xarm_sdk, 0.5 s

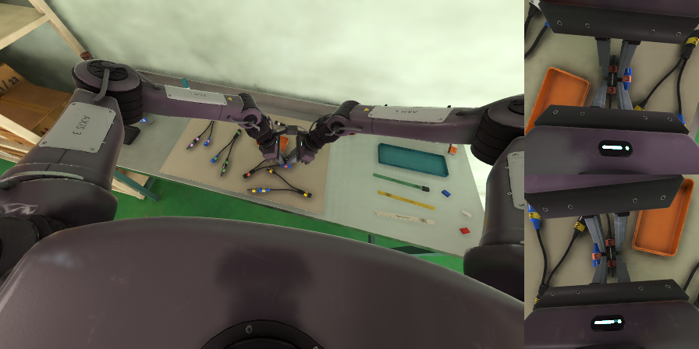R 511 -46 17, -4 45 -89, 100 8 0, 15. L 508 -11 17, 3 -45 -89, -100 -7 0, 17. Base. Camera 120 9 628, 45 7 -89, 15 -99 0
right.set_servo_cartesian([510.7, -45.6, 17.3, -179.9, -27.1, 94.7])
right.set_gripper_position(114)
left.set_servo_cartesian([508.1, -10.5, 17.2, -179.8, -26.7, -86.0])
left.set_gripper_position(135)
base.move(0.0, 0.0, 0.0)

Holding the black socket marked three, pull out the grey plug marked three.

right.set_servo_cartesian([510.4, -45.6, 17.4, -179.9, -27.1, 94.7])
right.set_gripper_position(0)
left.set_servo_cartesian([508.4, -10.6, 17.3, -179.8, -26.7, -86.0])
left.set_gripper_position(0)
base.move(-0.1, 0.1, 0.0)
